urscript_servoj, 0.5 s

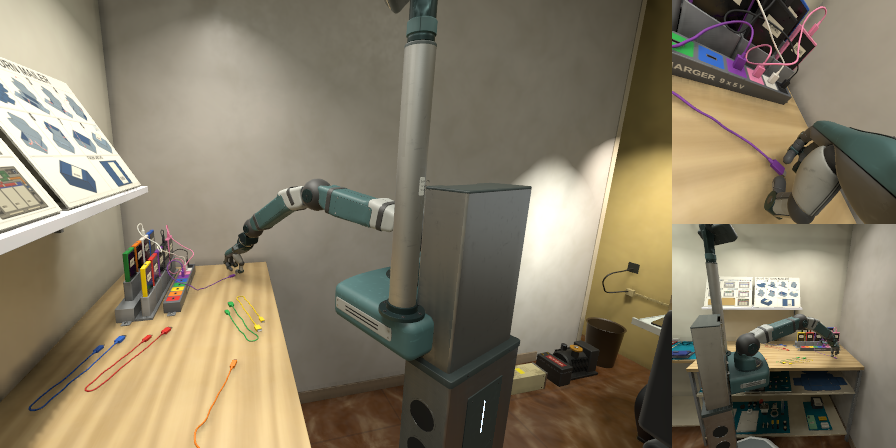R joints -15 72 50 20 -5, 803 212 23, 4 -4 -100, 95 32 2, 11, tips 17 28 106, 18 65 107, 6 43 74. Torso joints 650. Base. Camera -462 631 501, 79 -58 -20, -59 -81 3
servoj([-0.2620, 1.2519, 0.8733, 0.3478, -0.0834])
rq_move(225)
set_thumb([0.017, 0.028, 0.106])
set_index([0.018, 0.065, 0.107])
set_middle([0.006, 0.043, 0.074])
set_torso([0.650])
set_base([0.000, 0.000, 0.0000])

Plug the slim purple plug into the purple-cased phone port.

servoj([-0.2653, 1.4021, 0.6376, 0.4294, -0.0818])
rq_move(236)
set_thumb([0.017, 0.031, 0.106])
set_index([0.018, 0.063, 0.107])
set_middle([0.006, 0.043, 0.073])
set_base([0.000, 0.000, 0.0001])
